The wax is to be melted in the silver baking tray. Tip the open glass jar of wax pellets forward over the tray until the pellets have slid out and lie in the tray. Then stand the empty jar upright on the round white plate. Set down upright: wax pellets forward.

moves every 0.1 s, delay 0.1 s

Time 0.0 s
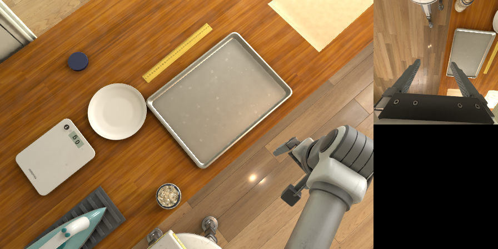C577 R552675264500600500437500577080e504603193

hold
R495506499499501502500
R488516498497501505500
R480530498494502510500
R472542497492504515500
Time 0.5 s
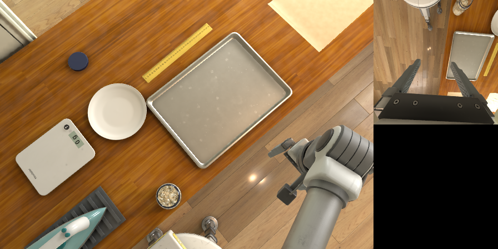C577 R548680263495600497438499578080e504603194

R467548496491505518500
R465549494490505518500
R465549494489505519500
R465548495489505520500
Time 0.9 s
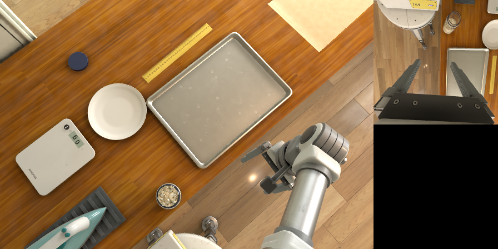C577 R532703261466593483445495583080e513607207

R465547495489506521500
R465546494488506522500
R467544494488506523500
R469540495488507523500
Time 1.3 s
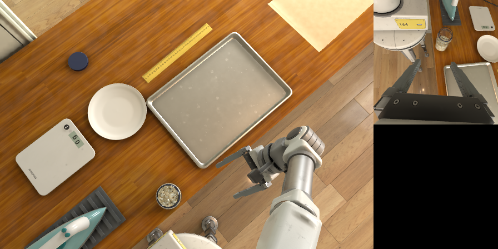C577 R519720259441576473453494588080e522614219

R471537495488507523500
R473534495488506523500
R477529496489506521500
R481523496490505518500
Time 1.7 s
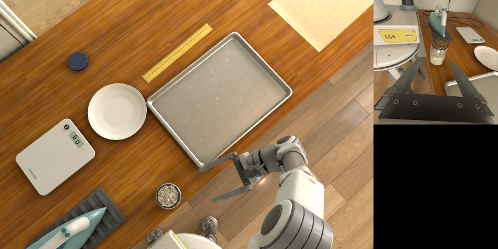C577 R507735257417546469463496593080e537631234

R485517497492504515500
R489513498494503511500
R492510498497502506500
R495509498499501502500
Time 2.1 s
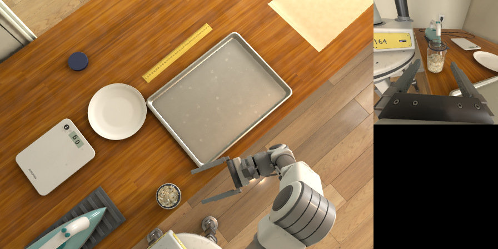C577 R502742256408525469468500595080e546648242

R497506499
hold
hold
hold
hold
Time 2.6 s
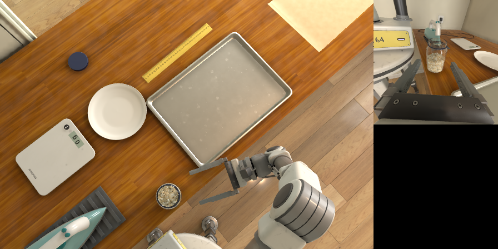C577 R500744255408524470469500595080e547650243

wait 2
R493504499
R485507497
R477509494
R473509492
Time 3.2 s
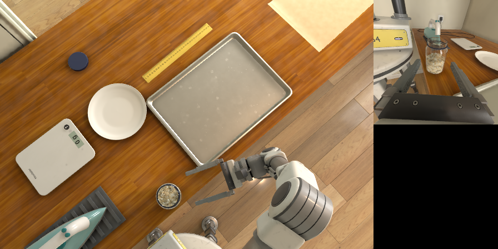C577 R495747254408524470469500595080e546651245

R471509491
R471508491
R470508490
R471507490
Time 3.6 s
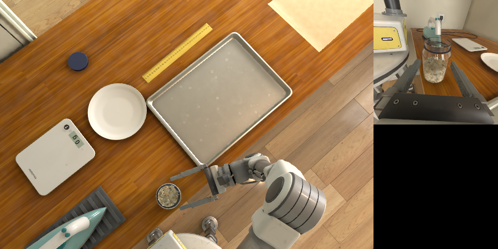C577 R484750251408524470469500595080e544652247

R476506492
R482504494
R490503497
R497501499
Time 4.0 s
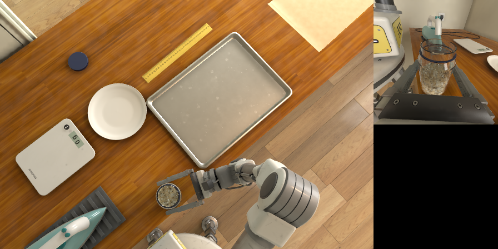C577 R475752247408524470469500595080e542653249

hold
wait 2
R500500500500500500460
R500500500500500500460
R500500500500500500460
